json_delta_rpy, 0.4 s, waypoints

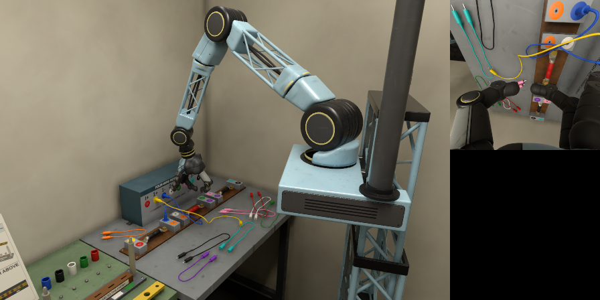R 578 -298 160, -19 -17 -97, 94 -33 -13, 19, tips 0 -22 158, 30 123 159, 0 20 160, -30 124 157. Base. Camera 78 1042 832, 26 -91 -32, -96 -28 1

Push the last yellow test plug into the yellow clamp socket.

{"arm": {"position": {"x": -50.8, "y": -15.4, "z": -1.9}, "rotation": {"roll": -5.2, "pitch": -7.0, "yaw": -40.6}, "thumb": {"thumb_x": 0.0, "thumb_y": -0.1, "thumb_z": 0.0}, "index": {"index_x": 0.0, "index_y": 2.0, "index_z": -1.8}, "middle": {"middle_x": 0.0, "middle_y": 0.5, "middle_z": 0.2}, "ring": {"ring_x": 0.0, "ring_y": 0.6, "ring_z": 0.1}}}
